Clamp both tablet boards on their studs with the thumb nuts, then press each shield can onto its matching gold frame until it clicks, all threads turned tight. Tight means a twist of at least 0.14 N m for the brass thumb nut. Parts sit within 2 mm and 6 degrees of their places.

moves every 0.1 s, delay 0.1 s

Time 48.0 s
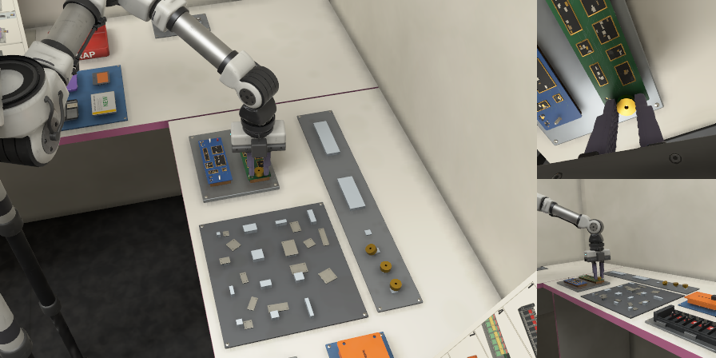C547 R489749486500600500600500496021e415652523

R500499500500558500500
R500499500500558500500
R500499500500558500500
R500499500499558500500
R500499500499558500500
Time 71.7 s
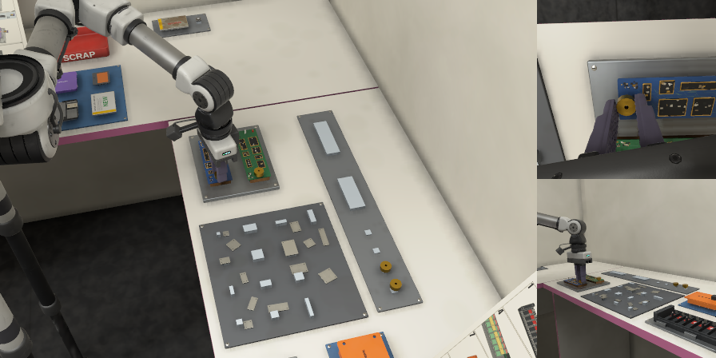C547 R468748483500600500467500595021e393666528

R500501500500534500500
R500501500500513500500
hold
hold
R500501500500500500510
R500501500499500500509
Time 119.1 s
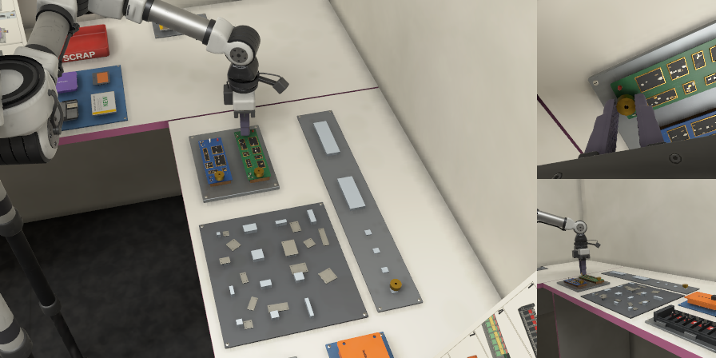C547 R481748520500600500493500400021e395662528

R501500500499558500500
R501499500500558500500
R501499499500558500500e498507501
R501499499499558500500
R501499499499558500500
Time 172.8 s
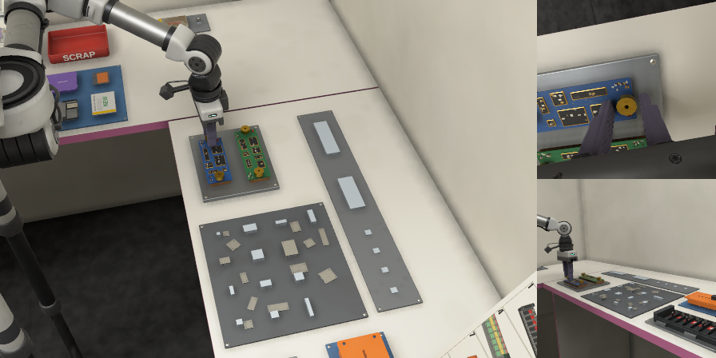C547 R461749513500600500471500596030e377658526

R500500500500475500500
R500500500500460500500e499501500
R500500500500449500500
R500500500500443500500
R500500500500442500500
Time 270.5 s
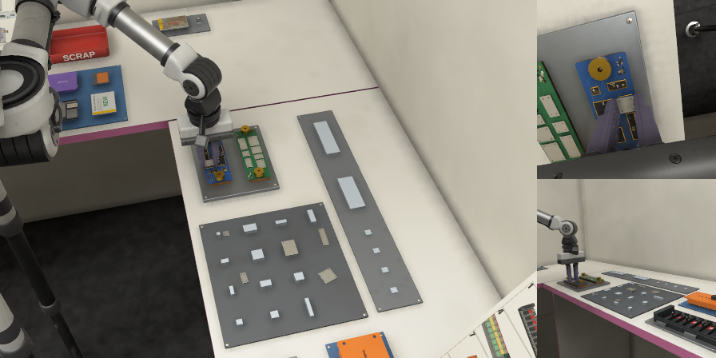C547 R461749493500600500403500477018e386652526

hold
R500501500
R500502500
R500503500
R500503500
hold
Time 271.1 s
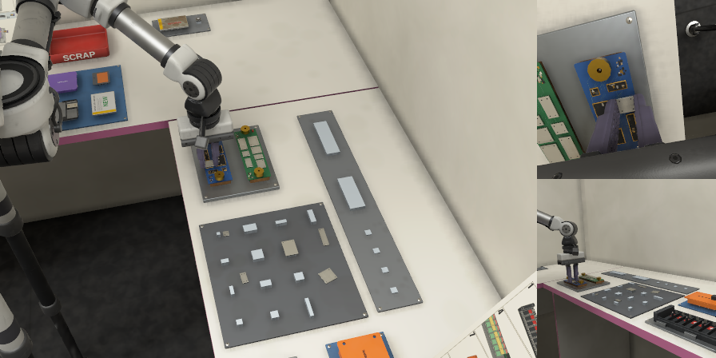C547 R461750493500600500403500477018e386652526

R500501501
hold
R500501500
hold
hold
R500500500500500500510
R500500500500500500504
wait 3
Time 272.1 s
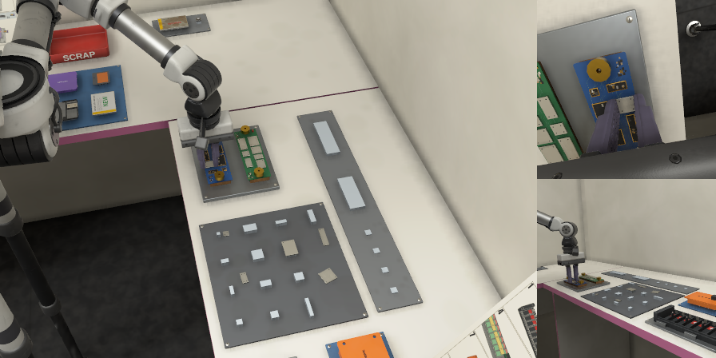C547 R461750493500600500403500476022e386653526

hold
R500499500
R500496500
R500495500
hold
hold
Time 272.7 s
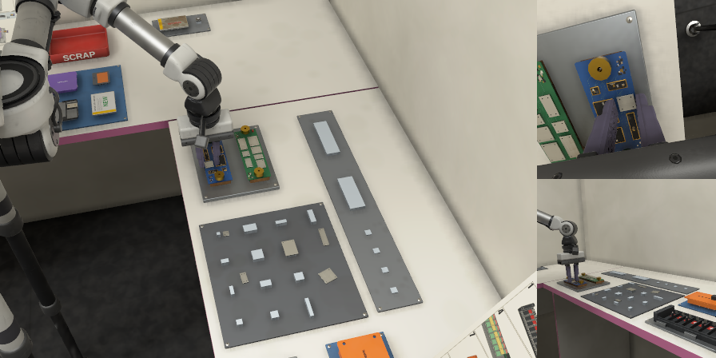C547 R461749494500600500403500477022e386652526

hold
R500500500500500500478
hold
hold
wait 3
R500501500
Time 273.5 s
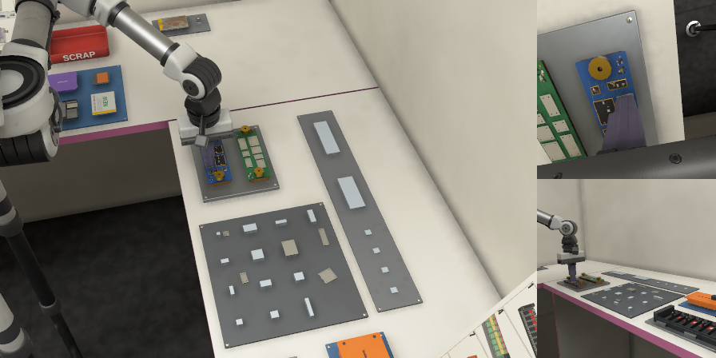C547 R461749494500600500403500477000e386652526

R500502500
R500505499
R500507499
R500508499
R500511499
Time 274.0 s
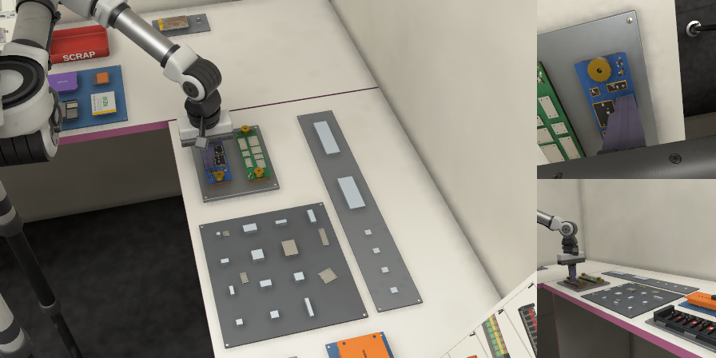C547 R461750493500600501403500477000e386652526

R500513499
R500512499
R500508499
R500500499
R500491500
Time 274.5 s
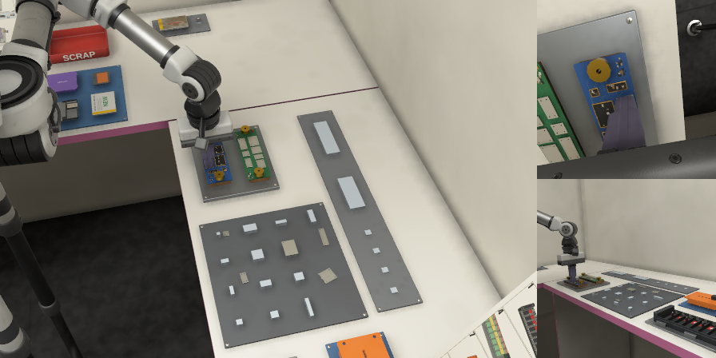C547 R461750493500600501403500477000e386653526

R500481500
R500480500
R500490500
hold
hold
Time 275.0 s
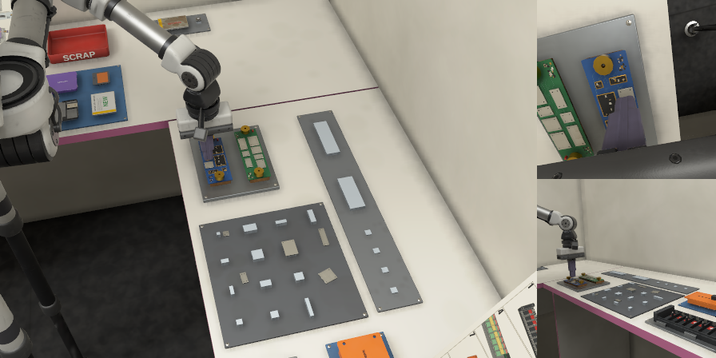C547 R461744493500600500403500477000e384649524

hold
R511500492500500500520
R523500483
R534500474500501500500
R540500469
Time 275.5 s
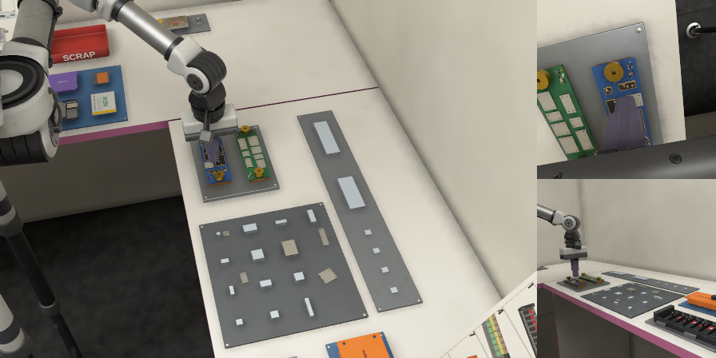C547 R466744490500600500403500477000e390649525

R543500466
R544501465
R544501466
R544500466500501500500
R544500466
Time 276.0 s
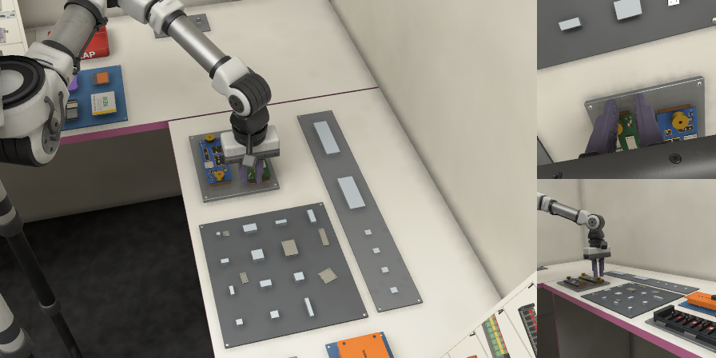C547 R488744473500600500403500477020e419653522

R544500466
R544501466500501499500
R544501466
R542503467
R539506469
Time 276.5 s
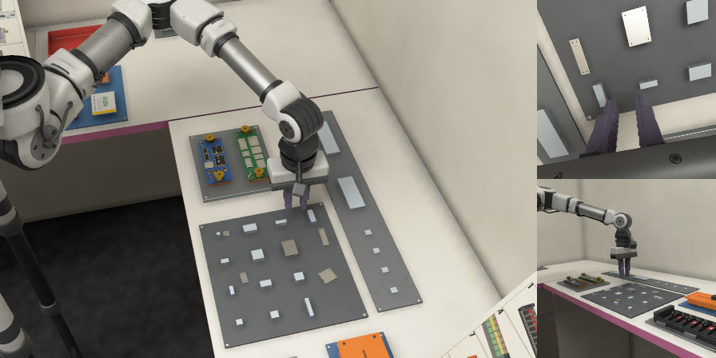C547 R513744453500600500402500479020e449660507

R527514479
R514519489
R504514497
hold
hold
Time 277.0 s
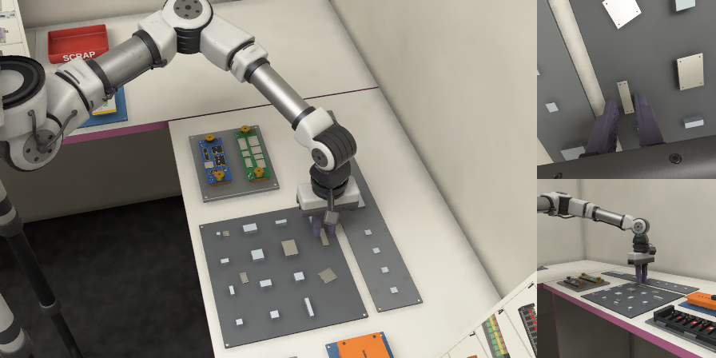C547 R523751445500600500402500479020e456664501

hold
R501505501
R501509500
R500510500
R500507500
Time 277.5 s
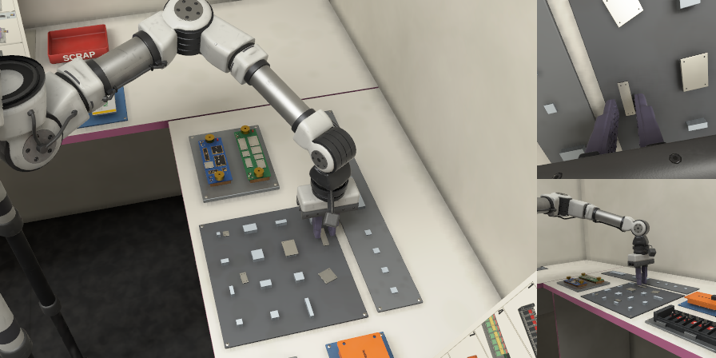C547 R523752445500600500402500479020e457666501

R500504500
R500503500
hold
hold
hold
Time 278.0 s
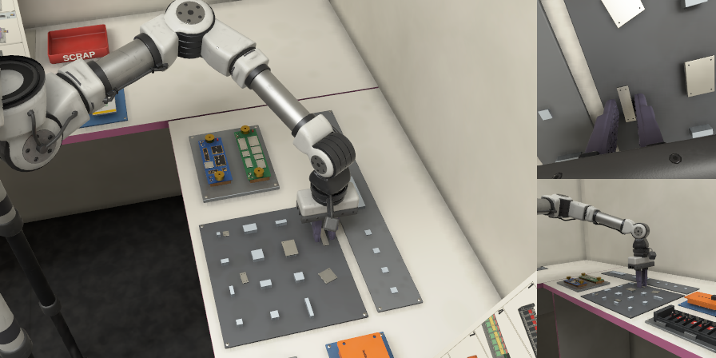C547 R523755445500600500402500479020e457667501

R500500500500500500480
hold
hold
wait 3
R500497500
R500493500
